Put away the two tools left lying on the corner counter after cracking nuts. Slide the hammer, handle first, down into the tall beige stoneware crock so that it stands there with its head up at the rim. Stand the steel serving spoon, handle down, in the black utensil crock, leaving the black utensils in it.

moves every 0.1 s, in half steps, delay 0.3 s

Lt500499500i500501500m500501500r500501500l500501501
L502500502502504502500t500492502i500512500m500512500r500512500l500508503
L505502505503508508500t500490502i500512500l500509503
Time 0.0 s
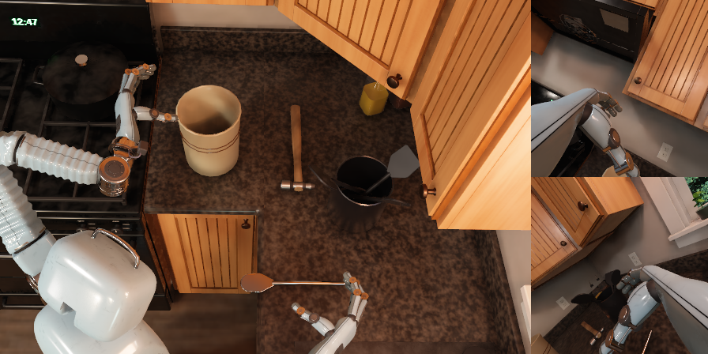C559 R542791350454527585587496548108t516523626i525655627m507655627r489656622l472656603e501810228 L448757459577535553545529415108t516477626i525345627m507345627r489344622l472344603e357743409

L510504508506512511500t500490500i500512500m500512500r500512500l500512501
L512506510508514511500t500488500i500512500m500512500r500512500l500511499
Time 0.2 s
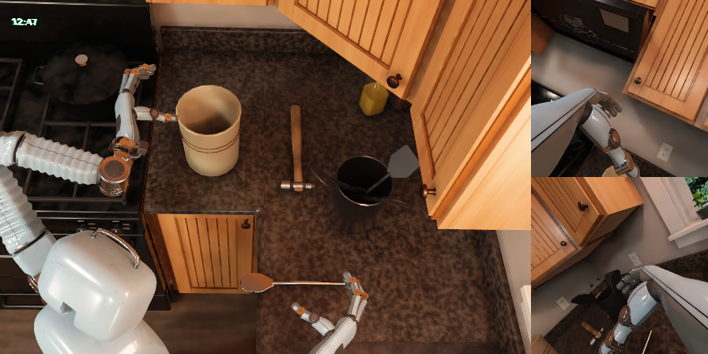C559 R542791349454527585587496548108t516523626i525655627m507655627r489656622l472656603e501810228 L448757459577535553544529415108t516476626i525346627m507346627r489345622l472345604e357743409

L514508512508518513500t500490500i500512500m500512500r500512500l500511499
L519508513511522516500t500492499i500512500m500512500r500512500l500511499
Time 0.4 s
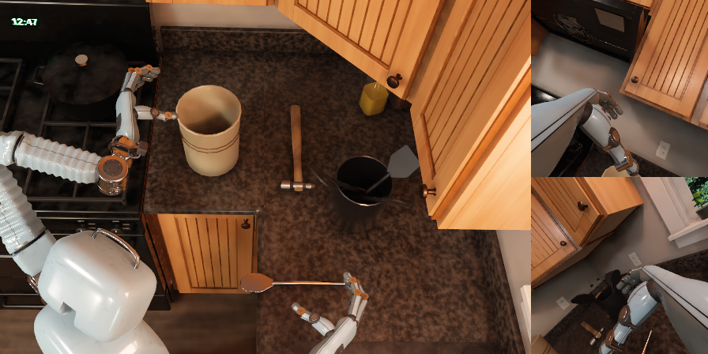C559 R542791349454527585587496548108t516523626i525655627m507655627r489656622l472656603e501810228 L448758460578536551541531414099t516471628i525355627m506355627r489354622l472352607e356745410

L521510514513524518500t500494499i500505500m500505500r500505500l500505500
L523514514514524520500t500495499i500505500m500505500r500505500l500504500
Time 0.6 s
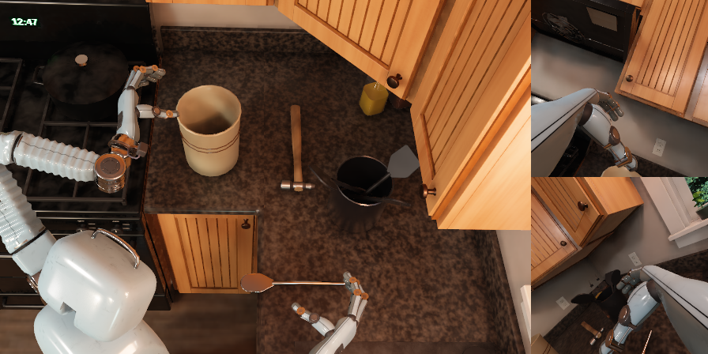C559 R542791350454527585587496548108t516523626i525655627m507655627r489656622l472656603e501810228 L450759461579539547533537413083t516464629i525364627m506364627r489363622l473362607e354748412

L526516511514524522500t500490500m500504500
L528518509514526522500t500499500m500502500r500503500
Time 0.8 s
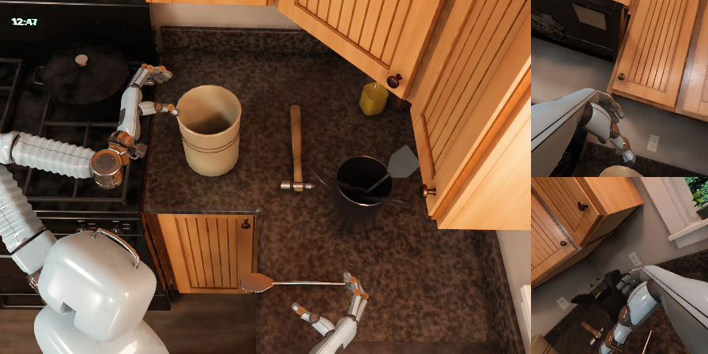C559 R542791350454527585587496548108t516523626i525655627m507655627r489656622l472656603e501810228 L453760462580543542523542412070t516458628i525371627m506371627r489371622l473369606e351755415

L530520507514526522500t500493501i500507500m500505500
L530520507514524520500t500497500i500502500m500501500
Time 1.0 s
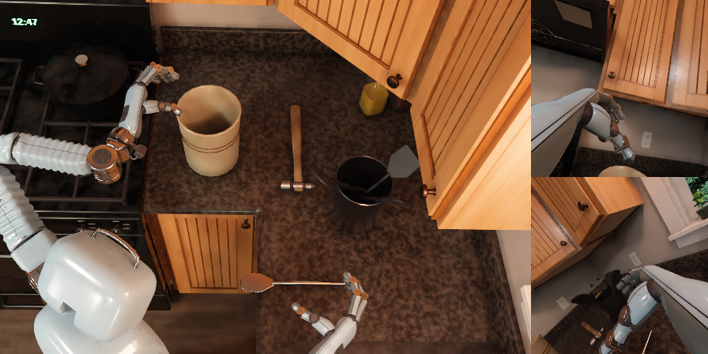C559 R542791350454527585587496548108t516523626i525655627m507655627r489656622l472656603e501810228 L455761463580546538514547413067t516456628i525372627m506372627r489372622l473370606e349764419

L531522502514524522500t500490500i500505500m500503500
L535526500514524522500t500498499i500497500m500498500
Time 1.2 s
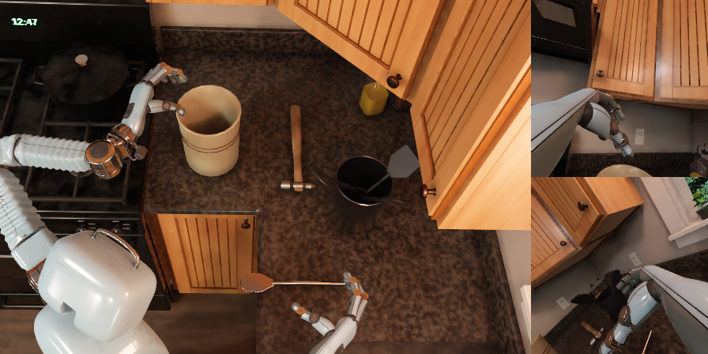C559 R542791350454527585587496548108t516523626i525655627m507655627r489656622l472656603e501810228 L459764464579553531498553415061t516452628i525375627m506375627r489374622l473371606e348773423

L538530497514524522500
L540534495515524524500
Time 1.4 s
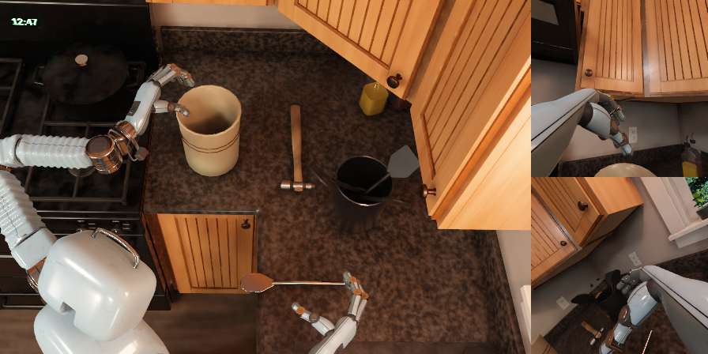C559 R542791350454527585587496548108t516523626i525655627m507655627r489656622l472656603e501810228 L462767465577557527486557419054t516448628i525378627m506377627r489374622l473371606e347777423

L536532495514520522500t500501500e514492508
L535532492512516520500e517532525
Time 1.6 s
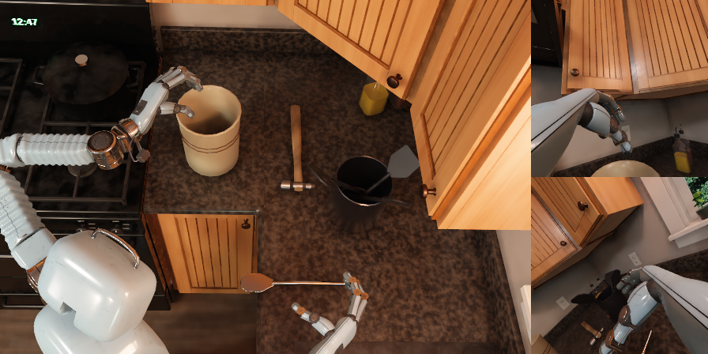C559 R542791350454527585587496548108t516523626i525655627m507655627r489656622l472656603e501810228 L466770464574563523474560424052t516445628i525378627m506376627r489374622l473371606e347777423

L539534489511516518500e522542531
L544542486514516522500e530536531
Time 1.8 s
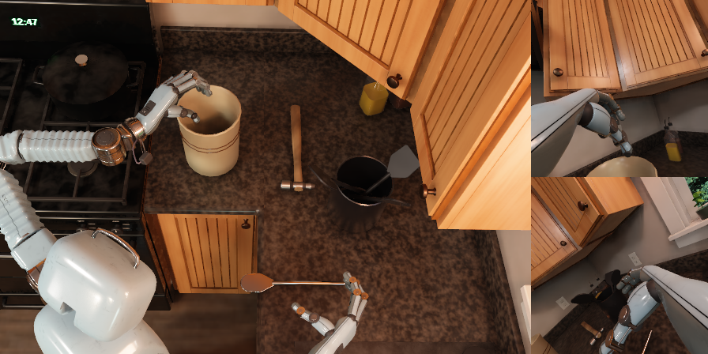C559 R542791350454527585587496548108t516523626i525655627m507655627r489656622l472656603e501810228 L469773464571567521464561429054t516446628i525376627m506375627r489374622l473371606e348773423

L549548481517518525500e541540533
L557554475517516525500e549540536
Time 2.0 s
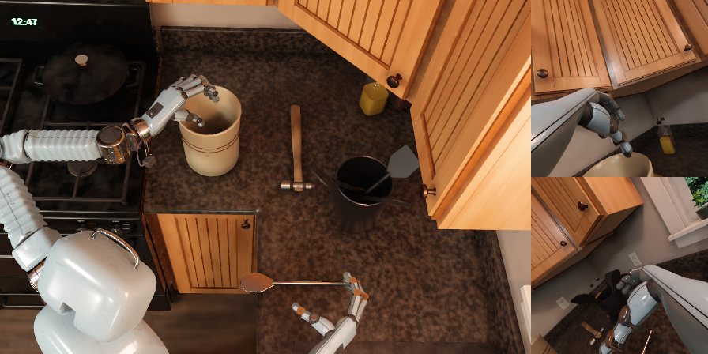C559 R542791350454527585587496548108t516523626i525655627m507655627r489656622l472656603e501810228 L474778463566572520453561436054t516446628i525376627m506375627r489374622l473371606e350777425

L560560475517514525500e559538536
L564562474519514527500e567538534
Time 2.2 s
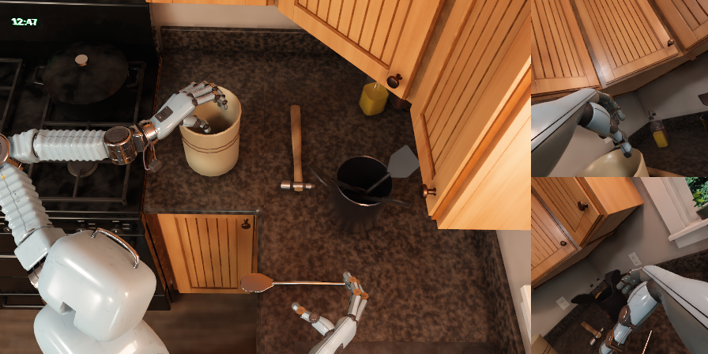C559 R542791350454527585587496548108t516523626i525655627m507655627r489656622l472656603e501810228 L479783461561577520444560443055t516447628i525376627m506375627r489374622l473371606e353781429

L567564476520514529500
L566564482520512529500
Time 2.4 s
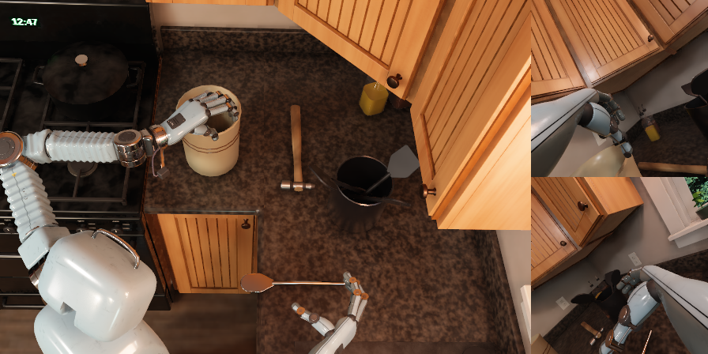C559 R542791350454527585587496548108t516523626i525655627m507655627r489656622l472656603e501810228 L483788459556580521437558449055t516447628i525376627m506375627r489374622l473371606e358785433

L567560486519510527500
L566556494519510527500
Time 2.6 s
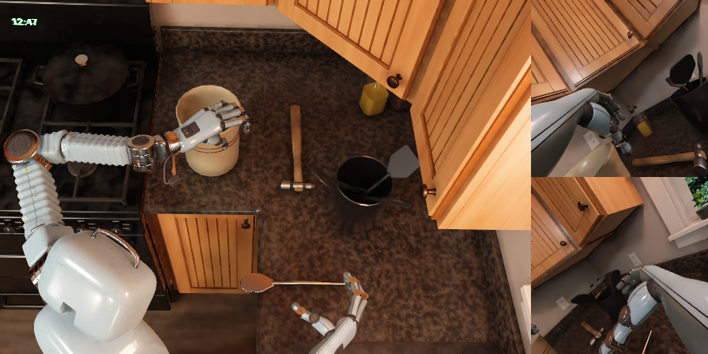C559 R542791350454527585587496548108t516523626i525655627m507655627r489656622l472656603e501810228 L490795456549584525428554456055t516447628i525376627m506375627r489374622l473371606e366789437

L567554502519510527500
L569552508521508527500
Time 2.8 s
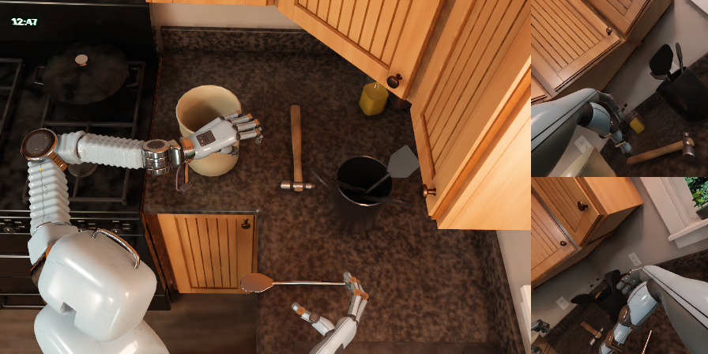C559 R542791350454527585587496548108t516523626i525655627m507655627r489656622l472656603e501810228 L497802454540587529420549464055t516447628i525376627m506375627r489374622l473371606e374793440

L567552512521508527500e580494504
L566550518519508527500e577490500
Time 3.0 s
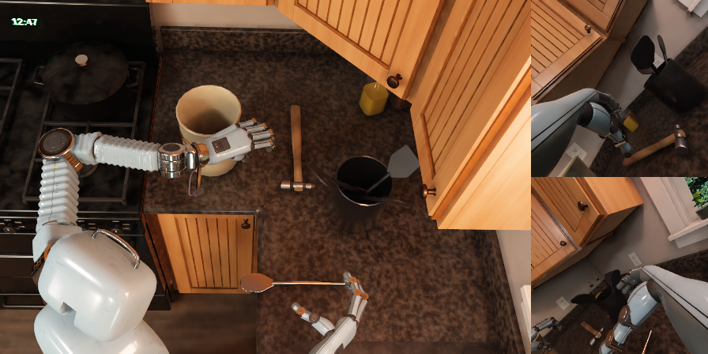C559 R542791350454527585587496548108t516523626i525655627m507655627r489656622l472656603e501810228 L506810454530589535413540473055t516447628i525376627m506375627r489374622l473371606e383795442

L563548523519508527500
L560552526519506525500
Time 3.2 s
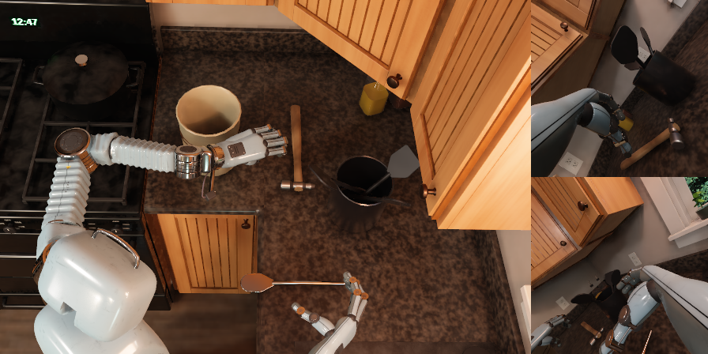C559 R542791350454527585587496548108t516523626i525655627m507655627r489656622l472656603e501810228 L512814454524588540409535477055t516447628i525376627m506375627r489374622l473371606e393796443

L554548527518506521500
L545548522513504516500e555496488
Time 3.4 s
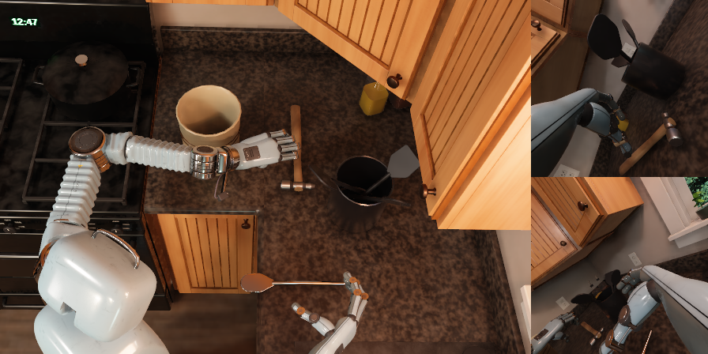C559 R542791349454527585587496548108t516523626i525655627m507655627r489656622l472656603e501810228 L521821457514587548404524484055t516447628i525376627m506375627r489374622l473371606e402794443

L534548520510504512500e545486488
L524544518508502509500e535492490
